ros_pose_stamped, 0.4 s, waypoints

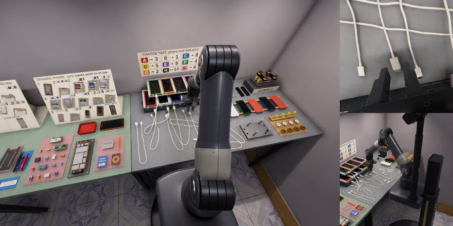R 541 -100 54, 0 0 -100, -6 100 0, 23. Base. Head -11 52. Camera 15 139 735, 60 -12 -79, -19 -98 0
pose: {position: {x: 0.5409, y: -0.1001, z: 0.0538}, orientation: {x: 0.028, y: -1.000, z: 0.000, w: 0.002}}
gripper: {position: 0.0233}
base: {forward: 0.0000, left: 0.0000, turn_left: 0.000}
head: {pan: -0.190, tilt: 0.909}

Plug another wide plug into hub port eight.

pose: {position: {x: 0.5412, y: -0.1031, z: 0.0120}, orientation: {x: 0.028, y: -1.000, z: 0.000, w: 0.003}}
base: {forward: 0.0001, left: 0.0000, turn_left: 0.000}
head: {pan: -0.191, tilt: 0.908}
